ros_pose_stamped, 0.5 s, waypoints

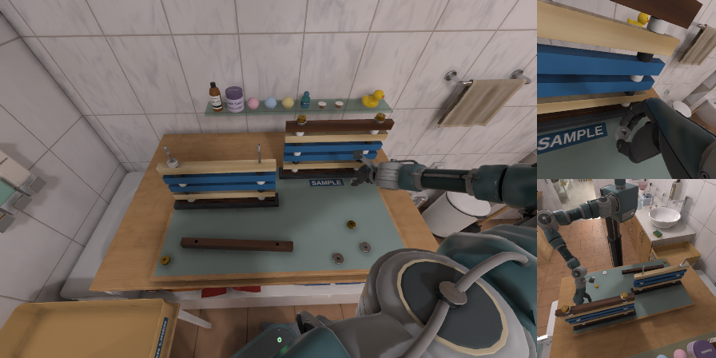R 363 -593 919, 31 12 -94, 37 -93 0, 21, tips 15 29 124, 24 66 125, 6 65 124, -10 41 62, -21 40 56. Base. Head -32 50. Camera 117 -49 1517, 55 -34 -76, -53 -85 0
pose: {position: {x: 0.3629, y: -0.5933, z: 0.9191}, orientation: {x: -0.967, y: -0.188, z: -0.168, w: 0.030}}
gripper: {position: 0.0206}
thumb: {thumb_x: 0.0147, thumb_y: 0.0295, thumb_z: 0.1239}
index: {index_x: 0.0242, index_y: 0.0656, index_z: 0.1252}
middle: {middle_x: 0.0059, middle_y: 0.0646, middle_z: 0.1244}
ring: {ring_x: -0.0100, ring_y: 0.0406, ring_z: 0.0621}
little: {little_x: -0.0211, little_y: 0.0400, little_z: 0.0561}
base: {forward: 0.0000, left: 0.0000, turn_left: 0.000}
head: {pan: -0.559, tilt: 0.866}

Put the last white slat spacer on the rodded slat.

pose: {position: {x: 0.3554, y: -0.5102, z: 1.0112}, orientation: {x: -0.920, y: -0.351, z: -0.162, w: 0.060}}
gripper: {position: 0.0056}
thumb: {thumb_x: 0.0160, thumb_y: 0.0395, thumb_z: 0.1209}
index: {index_x: 0.0232, index_y: 0.0595, index_z: 0.1236}
middle: {middle_x: 0.0061, middle_y: 0.0609, middle_z: 0.1231}
ring: {ring_x: -0.0099, ring_y: 0.0415, ring_z: 0.0573}
little: {little_x: -0.0214, little_y: 0.0410, little_z: 0.0527}
